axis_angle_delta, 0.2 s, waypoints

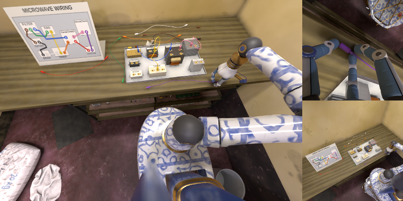R 334 -286 867, 0 4 -100, -4 100 4, 26, tips 0 -39 147, 11 6 148, -11 6 147. Base. Head -7 66. Camera -1 144 1455, 41 -5 -91, -12 -99 0

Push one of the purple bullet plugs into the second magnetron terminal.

position: 0.0 0.0 -0.1; rotation: 1.00 0.06 0.08 0.3; gripper: 2.2; thumb: 0.0 -0.2 -0.1; index: -0.4 -0.2 -0.1; middle: 0.4 -0.2 -0.1
base: 0.0 0.0 0.0
